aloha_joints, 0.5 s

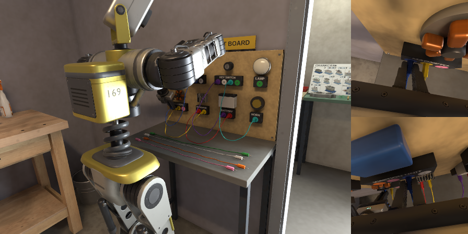R joints 102 -7 -97 60 -107 71 -108, 594 103 300, 57 8 -82, 1 -100 -9, 13. L joints 97 46 -123 90 -120 41 -115, 593 272 119, 57 1 -82, 2 -100 0, 13. Torso joints 476. Base. Camera -417 -601 461, 73 62 -29, 63 -77 -5
[1.689, 0.796, -2.146, 1.565, -2.098, 0.713, -2.000, 0.11, 1.783, -0.114, -1.685, 1.042, -1.859, 1.243, -1.889, 0.11, 0.476, 0.000, 0.000, 0.000]

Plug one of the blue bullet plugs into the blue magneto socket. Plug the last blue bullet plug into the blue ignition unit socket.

[1.690, 0.798, -2.146, 1.568, -2.100, 0.714, -1.998, 0.25, 1.784, -0.113, -1.685, 1.045, -1.860, 1.244, -1.887, 0.25, 0.476, -0.001, 0.000, 0.000]
